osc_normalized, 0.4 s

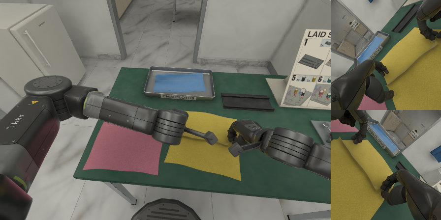R 370 -215 15, 5 -5 -100, 97 22 4, 0, tips 17 41 123, 25 55 125, 8 55 125, -10 43 56, -22 42 51. L 383 -8 27, 2 6 -100, -98 22 -1, 50, tips 15 -14 124, 24 -79 125, 6 -79 125, -10 -40 66, -21 -39 60. Base. Head 6 49. Camera 92 6 517, 62 7 -78, 10 -100 -1

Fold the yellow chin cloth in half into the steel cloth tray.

[0.000, 0.000, 0.000, 0.000, 0.000, 0.000, 1.00, 0.000, 0.000, 0.000, 0.000, 0.000, 0.000, 0.000, 0.000, 0.000, 0.000, 0.000, 0.000, 0.000, 0.000, 0.000, 0.037, -0.011, 0.046, 0.045, 0.007, -0.001, -0.07, 0.000, 0.000, 0.000, 0.000, 0.000, 0.000, 0.000, 0.000, 0.000, 0.000, 0.000, 0.000, 0.000, 0.000, 0.000, 0.000, 0.000, 0.000, 0.000, 0.000]
